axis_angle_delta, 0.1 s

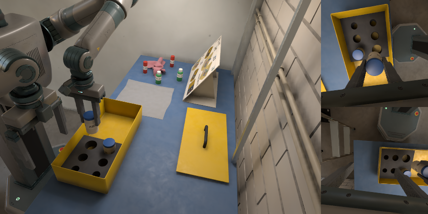R 445 -275 255, 0 0 -100, 0 100 0, 128. L 442 -68 178, 0 0 -100, -100 -8 0, 47. Base. Camera 860 -576 765, -21 75 -63, 94 32 6

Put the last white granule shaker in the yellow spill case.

right position: 0.0 0.0 0.0
left position: -1.3 -1.1 -4.2; rotation: -0.75 0.65 -0.11 0.4; gripper: 4.3
base: 0.0 0.0 0.0
